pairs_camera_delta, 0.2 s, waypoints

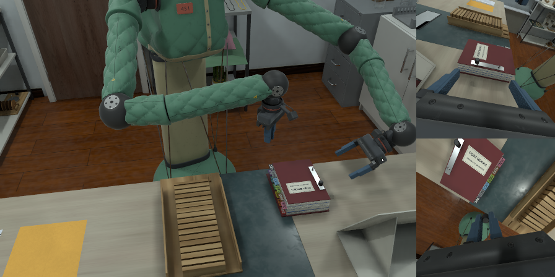R 210 -4 1270, 3 78 62, -59 51 -62, 15. L 484 89 1295, -82 51 27, -12 -61 78, 110. Base. Camera 1012, -3 -79 -62

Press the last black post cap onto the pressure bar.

R: position x=+57 y=+5 z=+4 rotation rx=-0.4 ry=-6.0 rz=-5.2 grip=-15 | L: position x=+0 y=+0 z=+0 rotation rx=+0.0 ry=+0.0 rz=-0.1 | base forward=+0 left=+0 turn_left=+0.0
